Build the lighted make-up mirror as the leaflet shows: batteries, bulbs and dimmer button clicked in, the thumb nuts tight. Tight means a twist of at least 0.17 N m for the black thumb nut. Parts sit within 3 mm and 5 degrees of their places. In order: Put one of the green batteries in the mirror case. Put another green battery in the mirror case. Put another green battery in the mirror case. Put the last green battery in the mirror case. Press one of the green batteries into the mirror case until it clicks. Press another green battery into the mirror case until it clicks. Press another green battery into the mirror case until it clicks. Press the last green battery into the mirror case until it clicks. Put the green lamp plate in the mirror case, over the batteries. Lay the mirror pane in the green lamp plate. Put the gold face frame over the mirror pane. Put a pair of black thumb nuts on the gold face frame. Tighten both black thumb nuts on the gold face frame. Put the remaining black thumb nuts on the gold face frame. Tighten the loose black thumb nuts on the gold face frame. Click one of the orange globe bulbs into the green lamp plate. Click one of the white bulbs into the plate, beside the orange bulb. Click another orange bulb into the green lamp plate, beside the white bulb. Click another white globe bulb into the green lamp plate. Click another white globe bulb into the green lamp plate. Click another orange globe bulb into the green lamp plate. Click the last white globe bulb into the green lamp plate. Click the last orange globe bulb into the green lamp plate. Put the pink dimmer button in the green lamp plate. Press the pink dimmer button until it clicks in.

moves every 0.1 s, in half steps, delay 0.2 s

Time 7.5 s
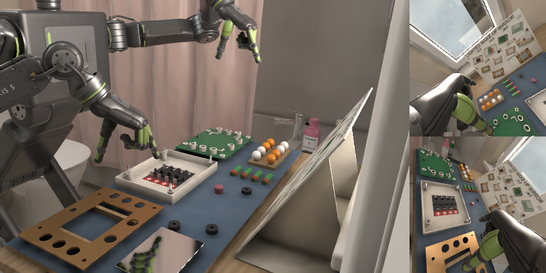C520 R464571412500600500597500526072t515488623i515605624m506544575r490540567l478538562e377553379 L523530486500600500414500550072t515512623i515394624m506456574r490460566l479461560e501515568

Rt500514501i500487501r500500499 L498542479505536497500t500486501i500513501
Rt500512500i500487500 L497556472505546495500t500493501i500508501l500500499
Rt500513500i500487500 L498564470504554495500t501476500i501525500m500500497r500500498l500500498
Rt500513500i500488500 L498568470504556493500t500491500i500508500m500500499r500500499l500500499
Rt500512500i500488500 L496568468504556493500t501477497i501521497m500500498r500500498l500500498
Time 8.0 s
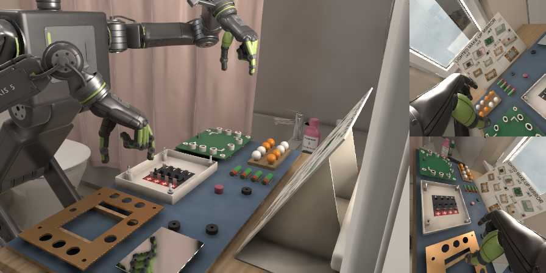C520 R464571412500600500597500526048t515503625i515589625m506544574r490540566l479539560e377553379 L523538482502600503428499570049t515497625i515410626m506456574r490460566l479461560e501520569

Rt500510500i500488500 L496568468502558492500t499511499i499487499m500500502r500500501l500500501
Rt500509500i500488500 L498566470502558492500i499486500e500530492
Rt500509500i500495500 L498566470502556492500e501526488
Rt500508500i500495500 L498568470500556492500
Rt501510498i501488497m500500499r500500499l500500499 L498566470500558492500
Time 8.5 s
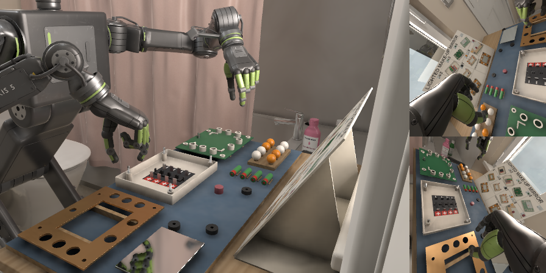C520 R464571412500600500597500526021t515521625i516569625m506544574r490540566l479539560e377553379 L523557473510599503474499597038t515489624i515416625m506457574r490460565l478461559e501530567

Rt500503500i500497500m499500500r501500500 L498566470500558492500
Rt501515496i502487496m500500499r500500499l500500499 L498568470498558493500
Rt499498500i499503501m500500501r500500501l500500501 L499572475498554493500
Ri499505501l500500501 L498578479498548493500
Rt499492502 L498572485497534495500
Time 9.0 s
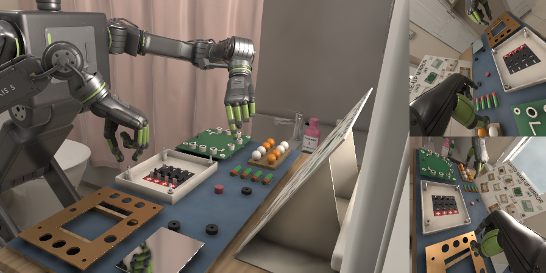C520 R464571412500600500597500526004t516533624i516559624m506544574r490540566l479539559e377554379 L523576464516599496527500596047t515495624i515411625m506456574r490460566l478461559e501539560

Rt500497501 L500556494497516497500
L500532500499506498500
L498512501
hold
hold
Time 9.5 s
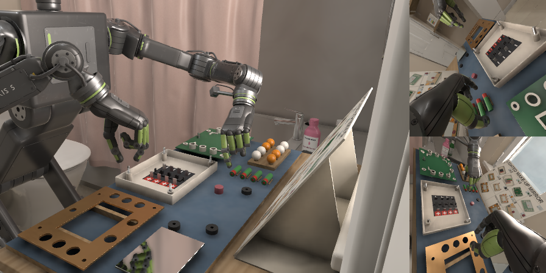C520 R464571412500600500597500526009t515529624i516564625m506544575r490540566l479539560e377554379 L523593460518598489551500586047t515495624i515411625m506456574r490460566l478461559e500547554

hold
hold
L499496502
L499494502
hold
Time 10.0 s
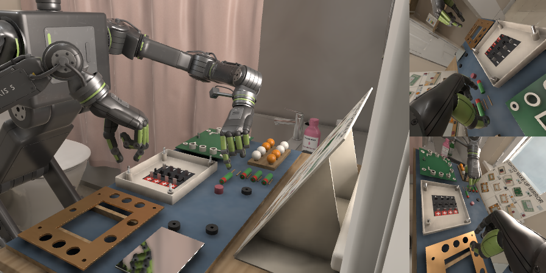C520 R464571412500600500597500526009t515529624i516564625m506544575r490540566l479539560e377554379 L523593460518598489551500586047t515495624i515411625m506456574r490460566l478461559e500548554

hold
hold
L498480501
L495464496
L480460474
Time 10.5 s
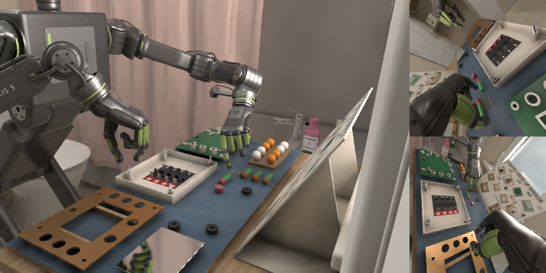C520 R464571412500600500597500526009t515529624i516564625m506544575r490540566l479539560e377554379 L523593460518598490551500586047t515495624i515411625m506456574r490460566l478461559e500547554

L468470450e507482460
L463496440500502500500
L467522445
L477538469
L492534492
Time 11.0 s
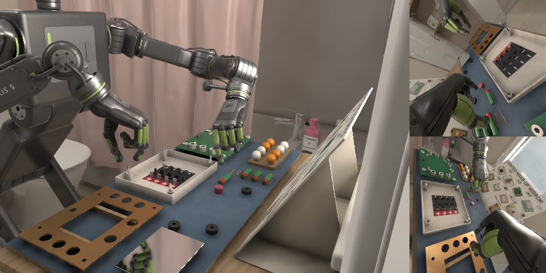C520 R464571412500600500597500526009t515529624i516564625m506544575r490540566l479539560e377553379 L516587450518598489552500585047t515495624i515411625m506456574r490460566l478461559e501544547

L499518502
hold
L498498501
hold
hold
hold
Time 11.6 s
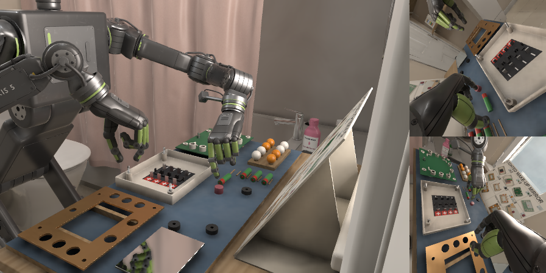C520 R464571412500600500597500526009t515529624i516564625m506544575r490540566l479539560e377553379 L514593447518598489552500585047t515495624i515411625m506456574r490460566l478461559e500548543

L501514502500502500500t500486500i500512500
L501530504
L499530504500502500500i500511500
L499520502t501497500i501502500
L499508502t501494499i501506499m500500498r500500498l501500498
Lt501492499i501507499m500500497r500500497
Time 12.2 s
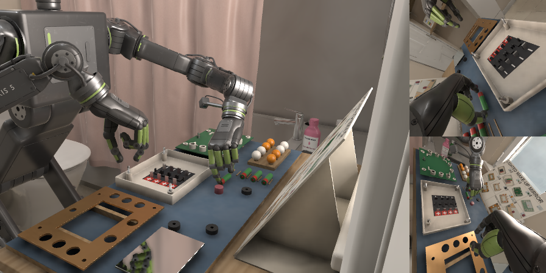C520 R464571412500600500597500526009t515529624i516564625m506544575r490540566l479539560e377553379 L515599447517598489553500585029t514483624i515422626m506456574r490460566l478461559e499550543

Lt501490499i501509499m500500497l501500497
Lt501489499i501511499m500500497r500500497
L499496502t501488499i501512499m500500497r500500497l500500498
L499488502t501487498i501513498m500500497l500500498
L498472501i501514498m500500497r500500497l500499498
